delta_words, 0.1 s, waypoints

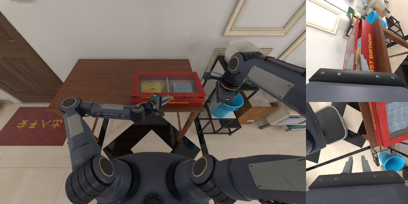R 289 445 310, 0 100 1, 26 -1 96, 26. L 86 546 417, 72 29 63, 0 91 -41, 16. Base. Head 0 54. Camera 654, 0 81 58, 100 0 0

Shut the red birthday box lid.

R down 1 tipaway 0 L down 12 near 2 tipaway 2 close 1 B500500500 E504500
